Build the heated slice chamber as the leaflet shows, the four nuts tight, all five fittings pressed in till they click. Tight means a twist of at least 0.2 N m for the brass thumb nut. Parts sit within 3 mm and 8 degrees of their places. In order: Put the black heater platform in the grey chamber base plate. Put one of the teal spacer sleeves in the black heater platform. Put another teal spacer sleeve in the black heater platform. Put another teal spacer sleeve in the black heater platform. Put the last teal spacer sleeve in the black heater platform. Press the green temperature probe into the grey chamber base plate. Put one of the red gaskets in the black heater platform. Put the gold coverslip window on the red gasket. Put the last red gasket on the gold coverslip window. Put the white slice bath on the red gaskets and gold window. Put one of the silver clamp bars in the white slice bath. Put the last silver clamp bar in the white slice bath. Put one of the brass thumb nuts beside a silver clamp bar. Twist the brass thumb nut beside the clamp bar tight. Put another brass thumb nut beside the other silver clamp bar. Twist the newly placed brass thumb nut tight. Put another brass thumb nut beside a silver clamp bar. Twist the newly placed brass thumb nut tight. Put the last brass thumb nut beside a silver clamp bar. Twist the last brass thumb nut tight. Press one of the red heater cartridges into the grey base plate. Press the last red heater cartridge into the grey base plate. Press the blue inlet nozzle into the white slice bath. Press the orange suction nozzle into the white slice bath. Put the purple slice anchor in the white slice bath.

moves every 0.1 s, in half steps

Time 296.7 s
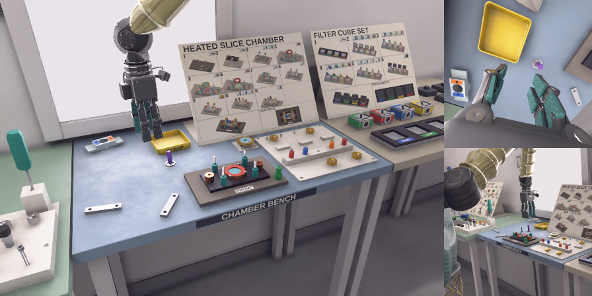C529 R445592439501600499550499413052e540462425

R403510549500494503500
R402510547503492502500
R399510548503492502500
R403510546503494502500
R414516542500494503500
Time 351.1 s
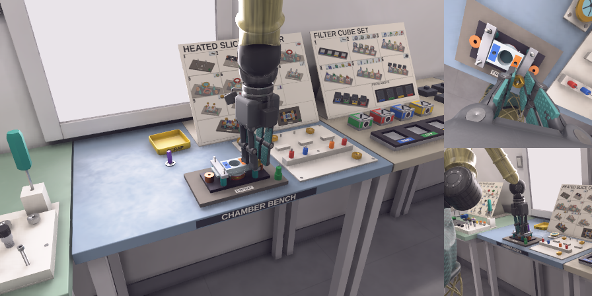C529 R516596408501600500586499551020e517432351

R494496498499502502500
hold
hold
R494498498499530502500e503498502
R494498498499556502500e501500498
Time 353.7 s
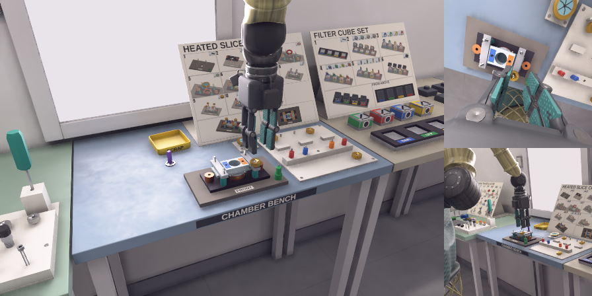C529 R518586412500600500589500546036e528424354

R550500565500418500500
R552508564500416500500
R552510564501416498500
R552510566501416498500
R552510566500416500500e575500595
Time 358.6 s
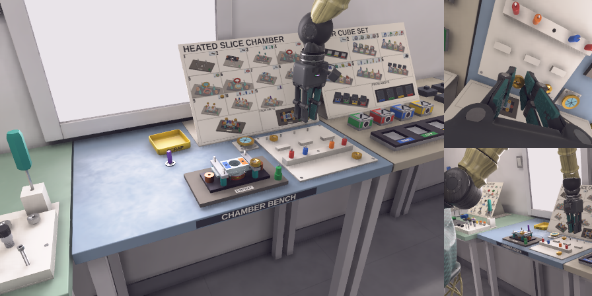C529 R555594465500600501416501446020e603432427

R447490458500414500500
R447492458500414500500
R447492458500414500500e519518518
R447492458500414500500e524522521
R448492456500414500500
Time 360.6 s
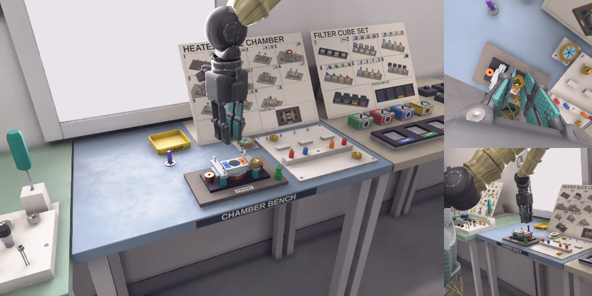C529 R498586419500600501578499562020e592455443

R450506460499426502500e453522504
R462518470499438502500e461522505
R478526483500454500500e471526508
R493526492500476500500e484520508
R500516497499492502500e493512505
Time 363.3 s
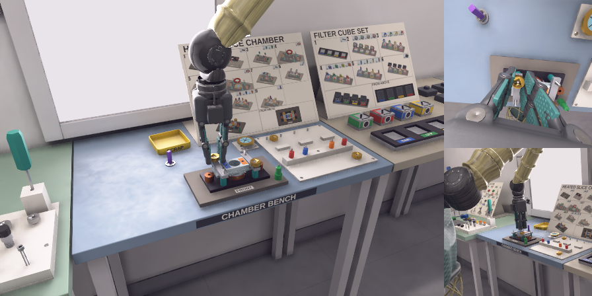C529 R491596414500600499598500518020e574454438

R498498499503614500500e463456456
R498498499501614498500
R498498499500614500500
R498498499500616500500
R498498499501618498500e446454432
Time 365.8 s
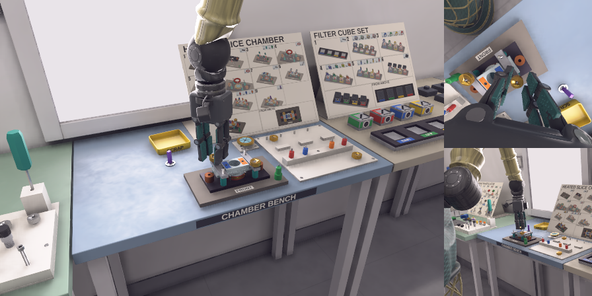C529 R491596413500600500407500537029e532429381

R502500501500386500500
R500500500500384500500
R500500497500384500500
R500500497500386500500
R500500500500386500500e546514567
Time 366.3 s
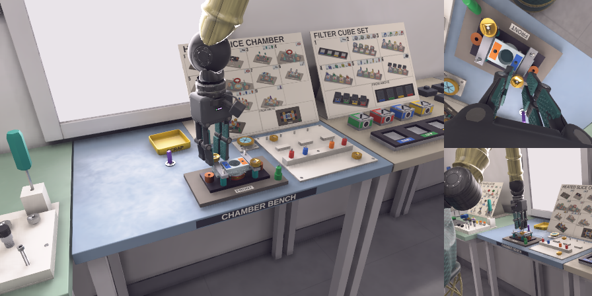C529 R491596413500600500424500435029e543430397

R500500500500386500500
R500500500500386500500
R501500498500386500500
R501500498500384500500
R502500501500384500500e557538576
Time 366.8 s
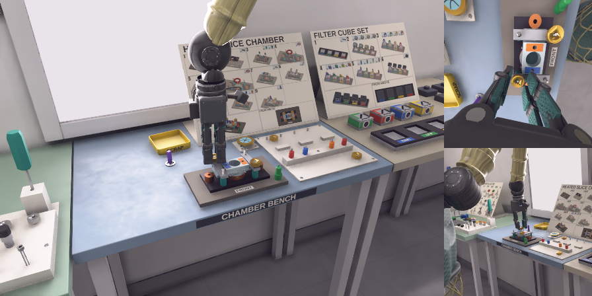C529 R491596413500600500522500402029e556436415

R500500500500386500500
R500500500500386500500
R500500497500384500500
R500500497498386499500e547550560
R501500498498388499500
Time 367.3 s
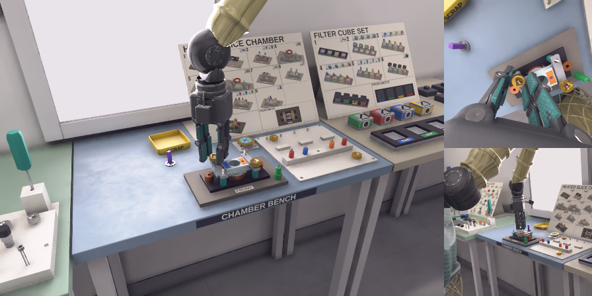C529 R491596413500600500596500472029e569448432

R500500500500390500500
R500502500500390500500e532546540
R498500499499392502471
R500500500499426502500
hold
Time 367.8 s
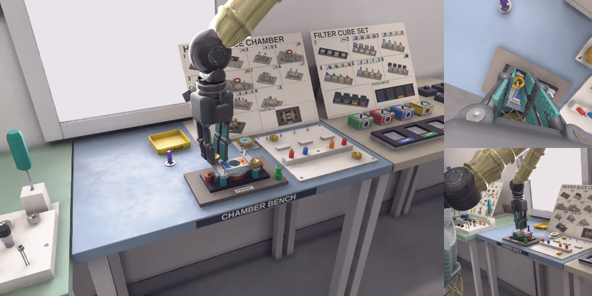C529 R491596414500600500586500552020e577458442

R498500499500496500500
R498500499500504500500
R498500499500538500500
R498500499500580500500e480472477
R498498499500606500500e475464470
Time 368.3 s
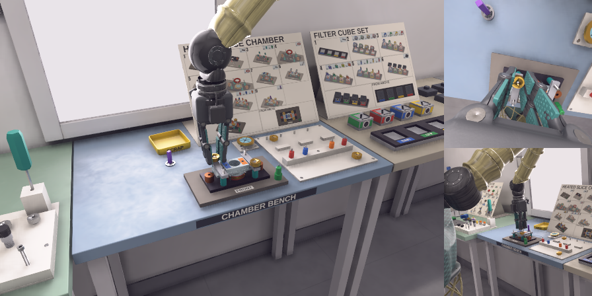C529 R491596414500600499598500518020e575456440

R498498499501612498500
R498498499501612498500e463456456
R498498499501612498500
R498498499501612498500e458456447
R498498499501612498500
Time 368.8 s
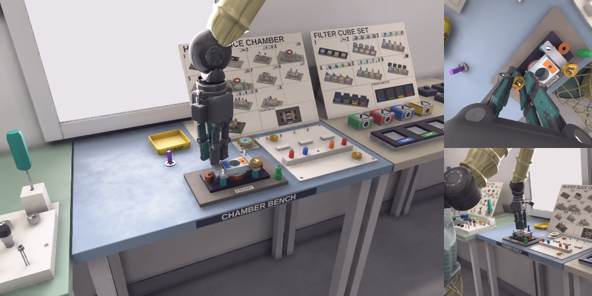C529 R491596414500600499573500431020e566445428

R498498499501610498500
R498498499501610498500e450460435
R498498499501610498500
R498498499501612498500
R498498499501612498500e448470431
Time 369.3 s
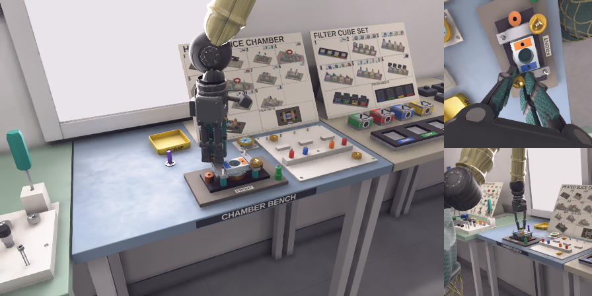C529 R491596414500600499467499405020e553435411

R498498499501610498500
R498496499501610498500
R498496499501610498500
R497496498503610500500e457488438
R497496498503610500500
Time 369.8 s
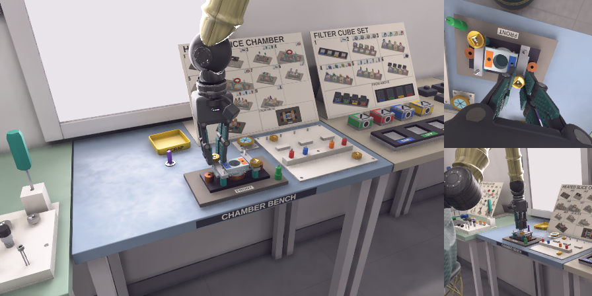C529 R492596414500600500402500480020e541430395

R497496498500610500500
R497496498500610500500
R497496498500610500500
R497496498500610500500
R497496498500610500500
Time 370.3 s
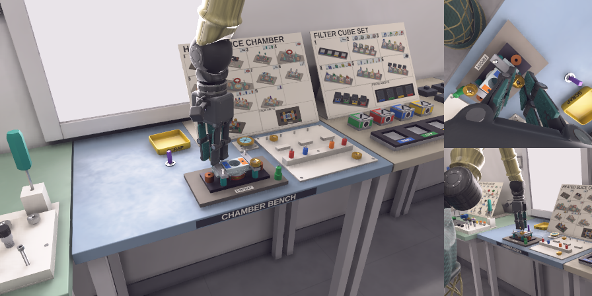C529 R492596414500600499425500566020e531430380

R496496499500606500510
R496496499501572498509
R496496499501530498500
hold
hold
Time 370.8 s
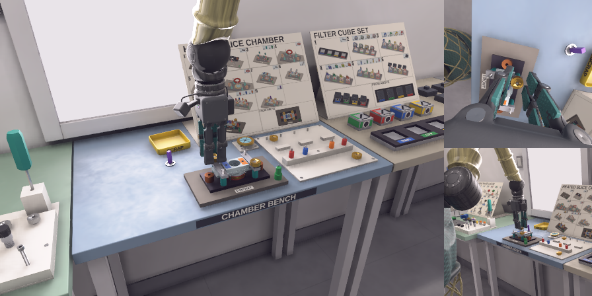C529 R491596414500600500470500595029e525431370

hold
hold
hold
hold
hold
R503500500
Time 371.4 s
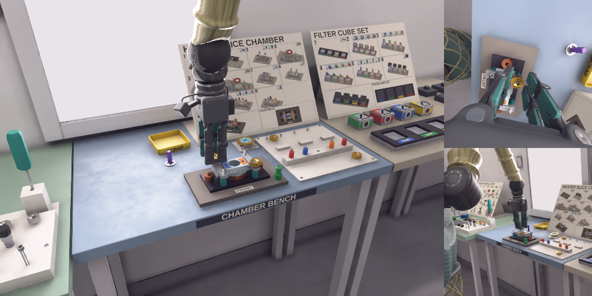C529 R491596414500600500470500595029e525431370

hold
hold
hold
R500500500500452500500e522496533
R500500500500404500500
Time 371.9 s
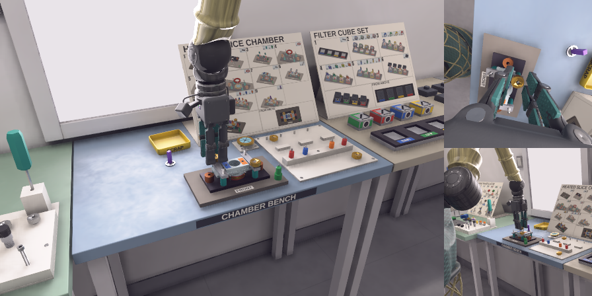C529 R491596414500600500457500590029e527430373

R502500501500386500500
R500500500500386500500
R500498497500386500500
R500498500500386500500
R502500501500384500500e543504565
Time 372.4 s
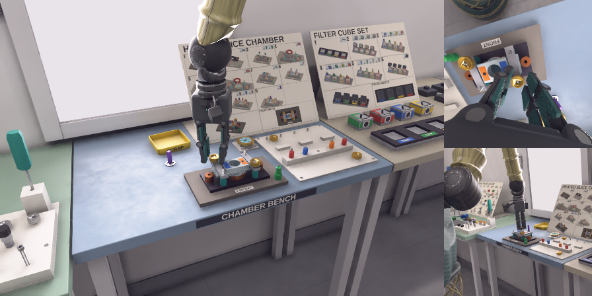C529 R492596414500600500400500506029e537429388

R500500500500386500500
R500500500500386500500
R501500498500386500500
R501500498500386500500
R500500500500386500500e551524571
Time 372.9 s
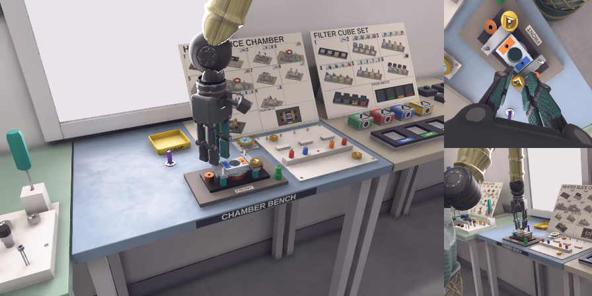C529 R492596414500600500448500415029e549432405

R500500500500386500500
R500500500500386500500
R501500498500386500500
R500500497500386500500e554544570
R500500500500386500500
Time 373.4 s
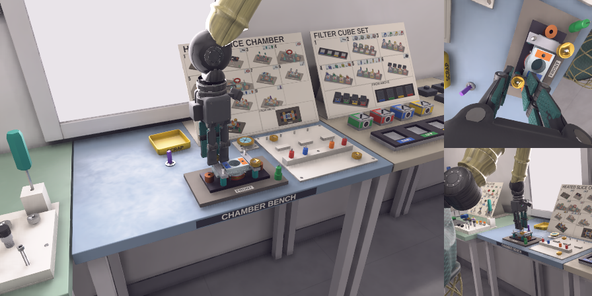C529 R491596413500600500551500414029e563441424

R502500501500386500500
R500500500500386500500
R500500497500386500500e540550552
R498500499500388500500
R500502500498394499471
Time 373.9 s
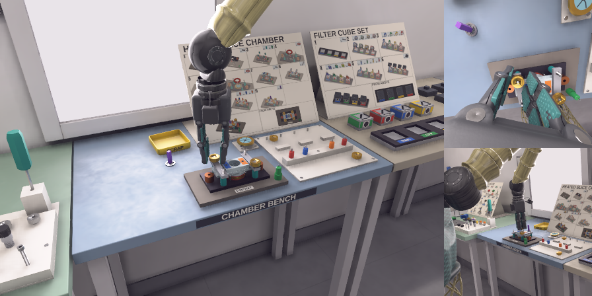C529 R491596414500600500600500502029e574454438

R500500500500432500500
R500500497500474500500
R501500498500496500500
R500500500500506500500
R500500500500542500500e495490491
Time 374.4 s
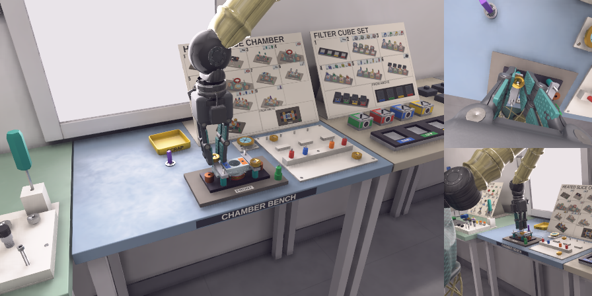C529 R491596414500600500595500532020e576456440

R500500500500584500500
R500500500500608500500e472462465
R500498500500612500500
R500498500501612498500e463456453
R500498500501612498500
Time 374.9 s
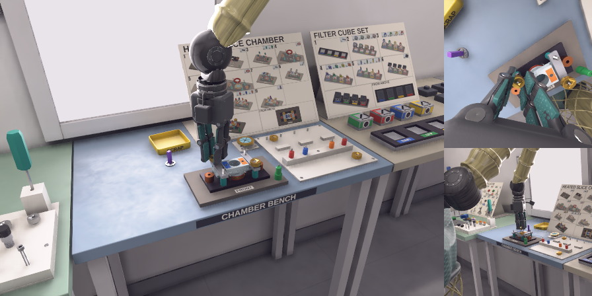C529 R491596414499600499582500443020e569447431

R500498500501610498500
R500498500501610498500e450456438
R500498500501610498500
R500498500501610498500
R500498500501610498500e448468431
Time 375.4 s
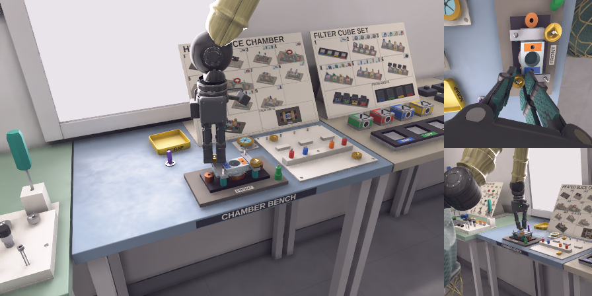C529 R492596414499600499494499400020e556436415

R500498500501610498500
R500498500501612498500
R500496500501612498500
R500496500501610498500e455484437
R500496500500610497500
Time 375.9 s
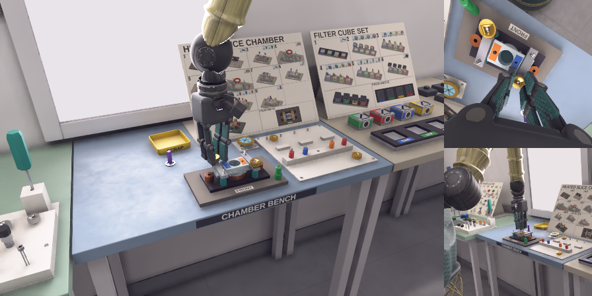C529 R492596414499600499411499455020e544431398

R500496500500610497500
R498496499501610498500
R498496499501610498500
R498496499501610498500
R498496499501610498500e462500442
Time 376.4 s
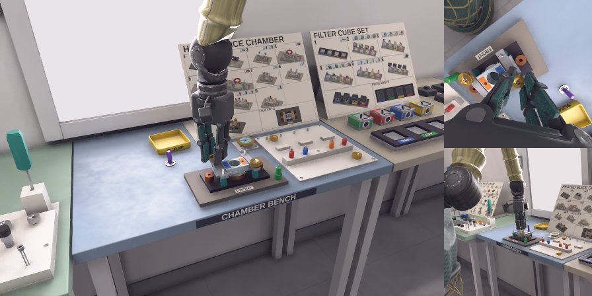C529 R492597414500600499411500545020e533430383

R498496499501610498500
R498496499500608500500
R497496500500604500510
R497496500500568500509
R498496499501526498500
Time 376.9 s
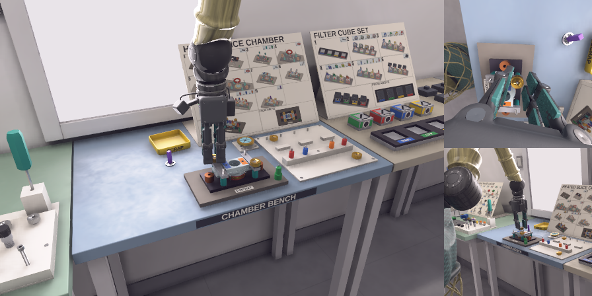C529 R491596414499600500491500600029e524431369

hold
hold
hold
hold
hold
R500500500500450500500
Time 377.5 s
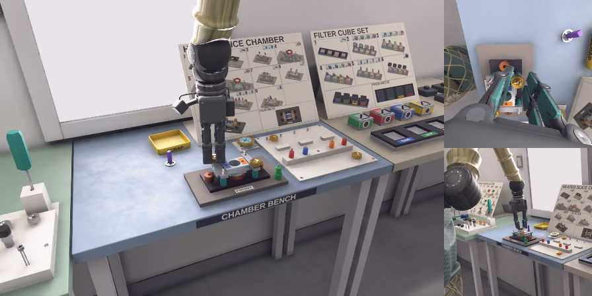C529 R491596414500600500493500600029e523431368

R500500500500400500500
R502500501500382500500e547490570
R503500500500380500500
R500500500500380500500
R500498500500382500500
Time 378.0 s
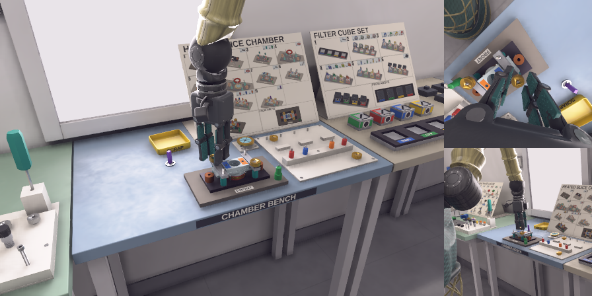C529 R492596414500600500410500544029e534429384

R500498500500382500500
R501500498500382500500
R501500498500382500500e546510564
R498500499500382500500
R500500500500382500500
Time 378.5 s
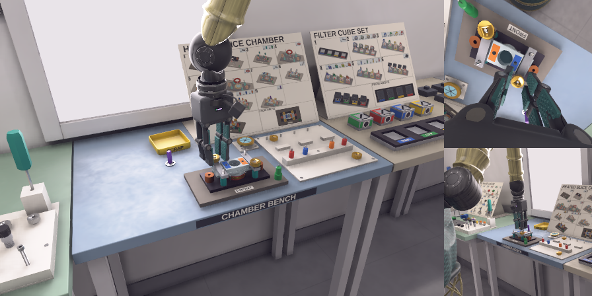C529 R491596414500600500421500439029e545431400

R502500501500382500500
R500500500500382500500e553528575
R500500500500380500500
R500500500500380500500
R501500498500382500500e556544572
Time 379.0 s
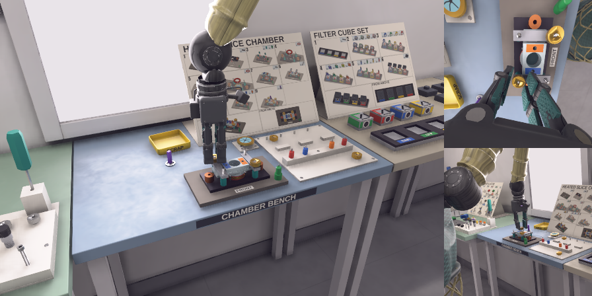C529 R491596414500600500520500402029e559439419

R500500497500382500500
R500500500500382500500
R500500500500384500500e545548556
R500500497500386500500
R501500498500388500500
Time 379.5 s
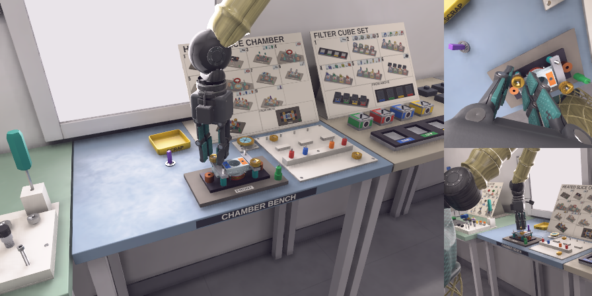C529 R491596414500600500593500463029e572451435

R501500498500392500471e532544540
R498500499500424500500
R500500500500468500500
hold
hold
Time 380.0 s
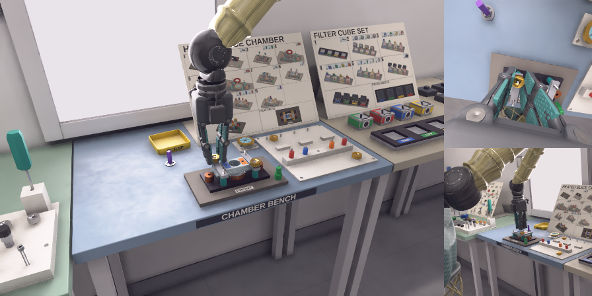C529 R491596414500600500596500528020e576457441

R500502500500534500500
R500502500500578500500
R500500500500604500500e473464466
R500500500500612500500
R500500500500612500500
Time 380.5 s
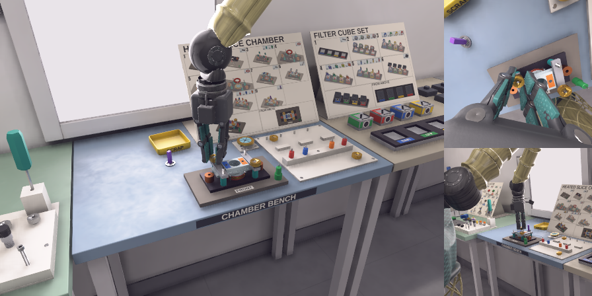C529 R491596414500600500596500471020e571450434

R500500500501614498500e457456448
R500500500501616498500
R500500500501616498500
R500500500501616498500
R500500500501616498500e445462431
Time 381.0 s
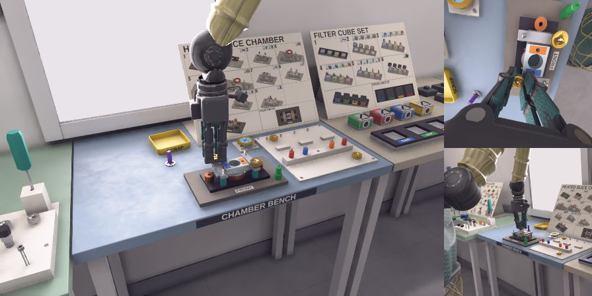C529 R491596414499600499510499400020e559438419

R500500500501616498500
R500500500501616498500
R500498500501616498500
R500498500501616498500
R500498500501614498500e452486434
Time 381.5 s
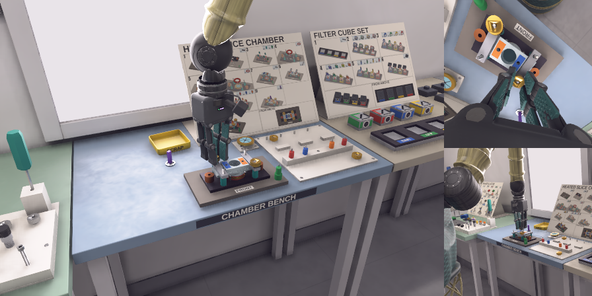C529 R492596414499600499416499445020e546431400

R498498499501614498500
R498498499500614497500
R498498499500616497500
R498498499501616498500
R498498499501614498500e460500441
